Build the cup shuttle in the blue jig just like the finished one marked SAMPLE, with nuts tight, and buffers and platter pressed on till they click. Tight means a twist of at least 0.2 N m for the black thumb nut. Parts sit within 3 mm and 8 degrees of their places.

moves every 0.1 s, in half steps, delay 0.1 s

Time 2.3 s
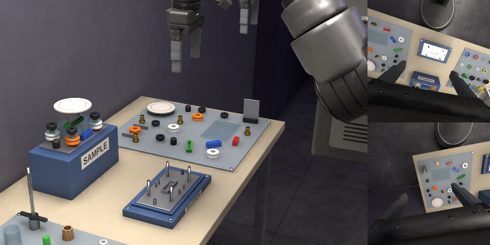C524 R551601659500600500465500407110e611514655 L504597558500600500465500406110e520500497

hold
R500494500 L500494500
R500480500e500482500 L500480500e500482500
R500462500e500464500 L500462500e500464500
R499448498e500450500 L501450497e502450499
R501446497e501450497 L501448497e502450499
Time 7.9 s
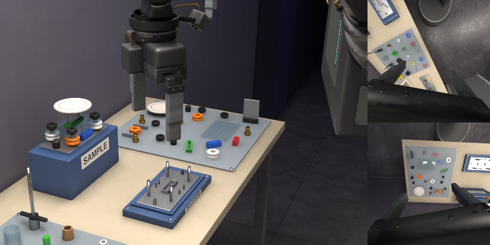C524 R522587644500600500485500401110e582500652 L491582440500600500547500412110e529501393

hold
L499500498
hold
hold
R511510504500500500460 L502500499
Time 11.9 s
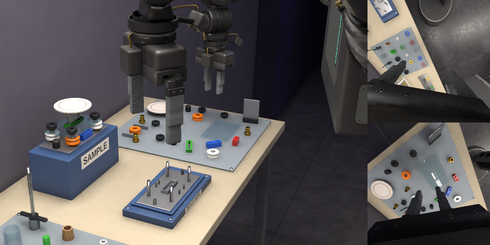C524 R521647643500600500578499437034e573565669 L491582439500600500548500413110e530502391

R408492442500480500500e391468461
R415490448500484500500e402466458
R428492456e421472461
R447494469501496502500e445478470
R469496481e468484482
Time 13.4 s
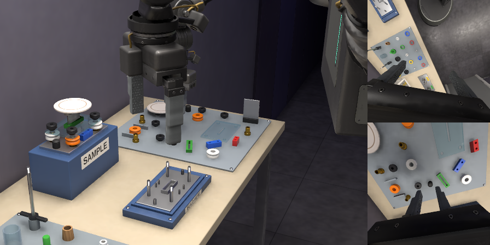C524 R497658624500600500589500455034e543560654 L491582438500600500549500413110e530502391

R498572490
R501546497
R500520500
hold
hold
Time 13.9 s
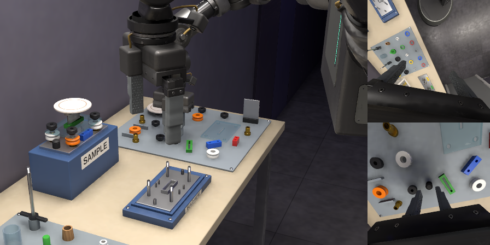C524 R496671622500600500591500459034e539570649 L491582439500600500548500413110e530502391

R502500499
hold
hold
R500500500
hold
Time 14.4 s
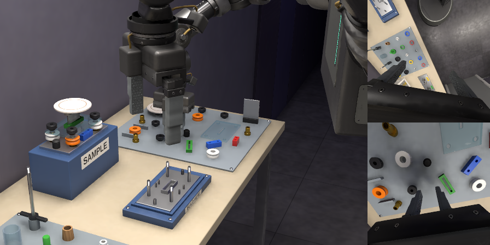C524 R496672622500600500591500459034e540570649 L491582439500600500548500413110e530502391

hold
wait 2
R510498513
R522496530
R537494553
R547494566
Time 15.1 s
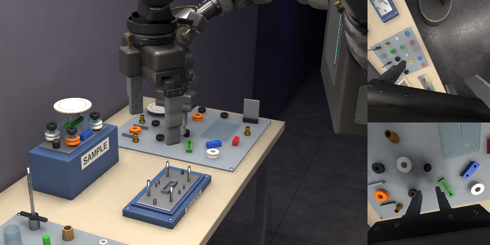C524 R499671625500600500591500459034e542569651 L491583438500600500548500413110e530502391

R541500558
R528506538
R511506515
hold
hold
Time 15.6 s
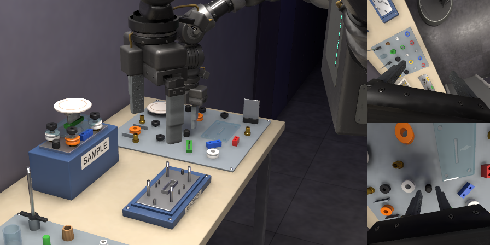C524 R506671636500600500591500459034e551568658 L491582439500600500548500413110e530502391

hold
hold
R500510500
R498520501
R497526499
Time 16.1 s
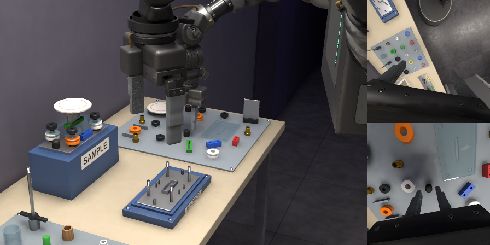C524 R506673636500600500591500458034e551570658 L491582439500600500548500413110e530502391

R497526499
R499520498
R500512500
hold
R503502501
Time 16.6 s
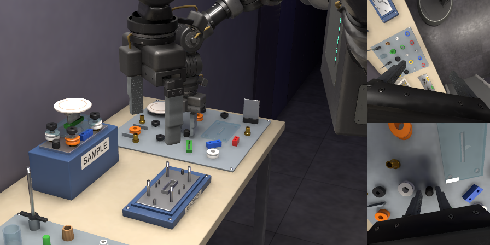C524 R505678636500600500591500459034e550572657 L491582438500600500548500413110e530502391

hold
R500500500500500500475
hold
R500500500
hold
hold
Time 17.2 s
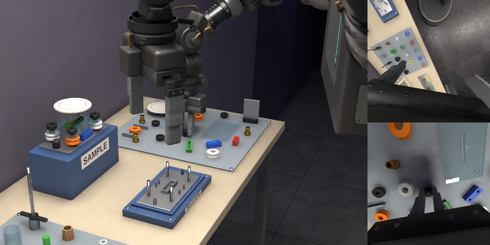C524 R505678636500600500591500459017e550572657 L491582438500600500548500413110e530502391

hold
hold
R500500500500500500493
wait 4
R500486500
R499470494
R494454468
R488448435
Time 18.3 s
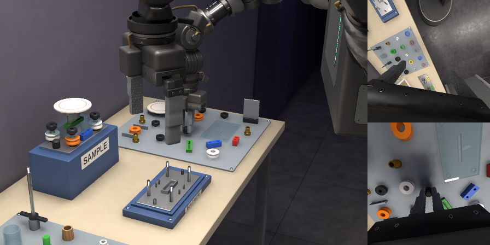C524 R505674635500600500591500458016e550571657 L491582439500600500548500413110e530502391

R483456409
R479470395e443492460
R476480388e433498449
R479484389e433498444
R478484387
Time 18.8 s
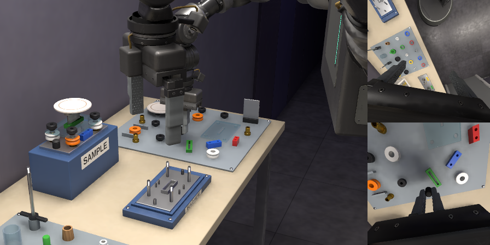C524 R501665611500600500591500458016e540568650 L491583438500600500549500413110e530502391

R480486388
R480486388
R480484388
R479484389e437484414
R479484389e439474407
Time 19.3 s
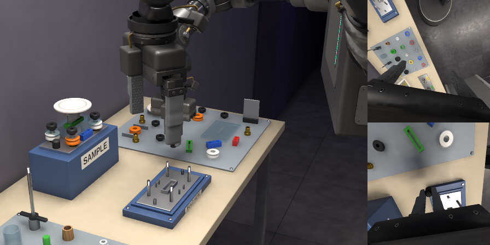C524 R496661583500600500591500458016e524569633 L491582438500600500548500413110e530502391

R478484387e447480406
R479484391e456494408
R479484389e456482397
R479486389e461474393 Le504498505
R479488389e469484391
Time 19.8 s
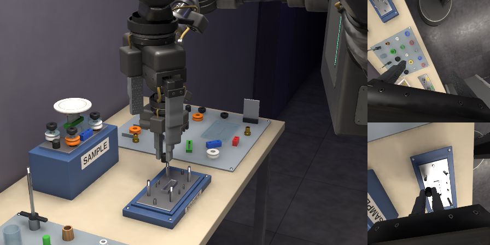C524 R491658555500600500591500459016e511564609 L491583438500600500549500413110e530502391

R479494389e479498395
R484520406e488518405
R487536427
R493544459
R497536488
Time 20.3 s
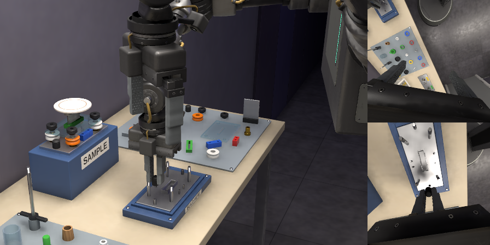C524 R487661531501600500591500459016e507565583 L491582438500600500548500413110e530501391

R499522503
R502514504
R501508502
R500506500
R500504500
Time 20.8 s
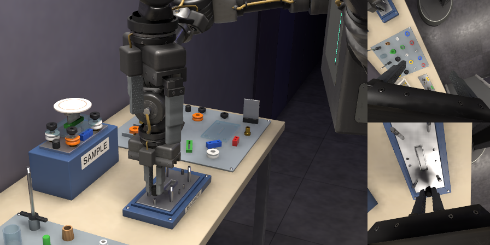C524 R486666531500600500591500459016e507569581 L491582439500600500548500413110e530501391

R500504500
hold
R501502502
hold
hold
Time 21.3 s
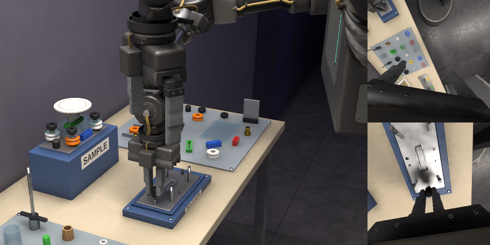C524 R486667531500600500591500459016e507570581 L491582438500600500549500413110e530501391

hold
R500502500
R501506497
R501508497
R501510497
R500510500
R500510500
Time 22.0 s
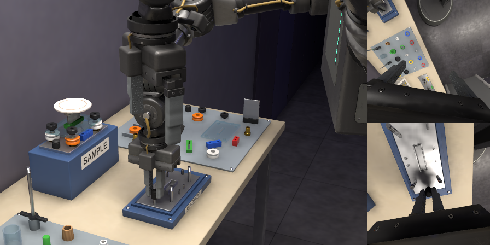C524 R486668531500600500591500458016e507571580 L491582438500600500548500413110e530501391

R500512500
R501514502
R501516502 L498500501
R501512502
R501512502
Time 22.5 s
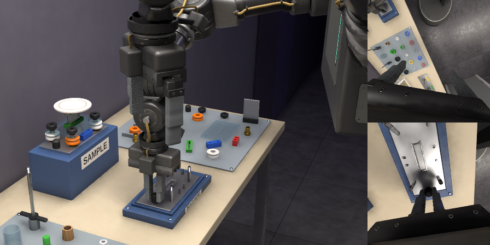C524 R486671530500600500591500459017e508573579 L491582438500600500548500413110e530501391

R501510502
R501512502
R501516502
R501518502
hold
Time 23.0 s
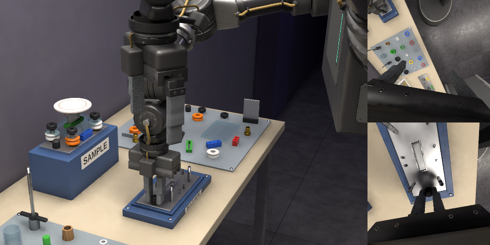C524 R486672530500600500591500458018e508574579 L492582438500600500548500413110e530501391

hold
R501508502
R500502500500500500510
R500500500500500500509
hold
R502500499
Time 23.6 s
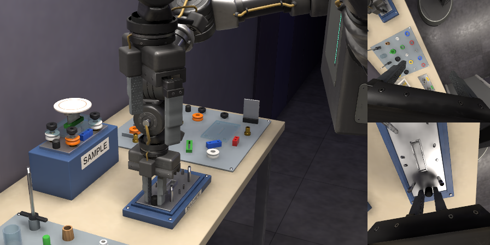C524 R486672530500600500591500458027e508574579 L491583438500600500549500413110e530501391

R502496499
R502482499
R500462500
R499430503
R501408513499500498507e492430526
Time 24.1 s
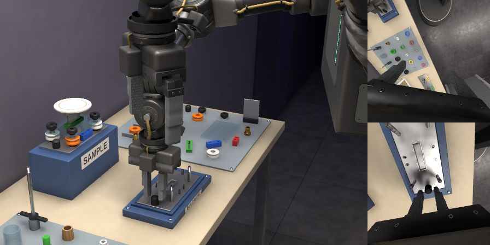C524 R487665530499600500591500459027e507569581 L491582438500600500548500413110e530501391

R506412543e496430554
R514436579e502428578
R517470606e511450598
R517494620
R518512623
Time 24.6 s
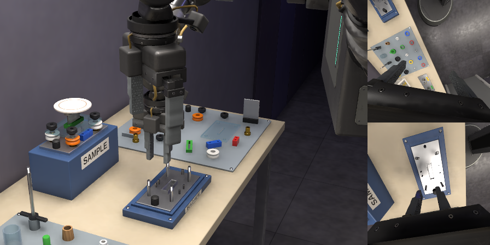C524 R489652546500600500591500459034e507556595 L491582438500600501549501413110e530501391

R517516622
R519518616
R519516616
R518516617
R517516620
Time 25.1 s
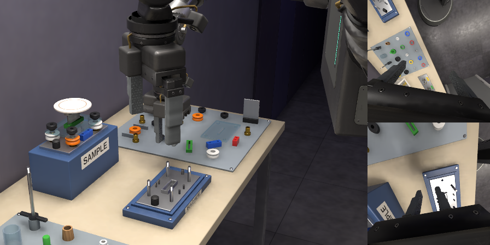C524 R493655576500600499591500459034e516557621 L491582438500600501549500413110e530501391

R518516619
R518516619
R518516619
R518516617e556498562
R518516617
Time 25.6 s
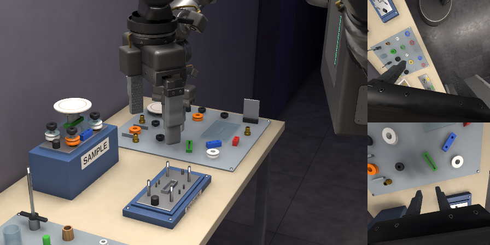C524 R497660609501600499591499459034e534558646 L491582438500600500549500413110e530502391

R517514615
R518514617501500502500
R518516619
R518516619e546502534
R518516617e536498526
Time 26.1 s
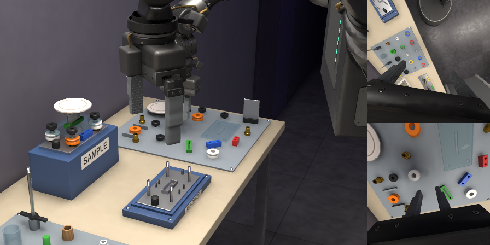C524 R501664639500600499591500459034e548559657 L491582439500600500548500413110e531502391

R518516619e537506523
R518516617e535516519
R518516617
R518516617
R516516609e510528502
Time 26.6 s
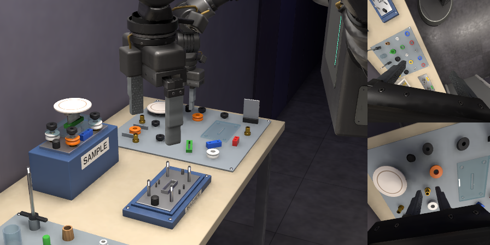C524 R505668666500600499591500459034e554561661 L491582438500600500549500413110e530501391

R514516599
R512516571
R506514543
R501508517
hold
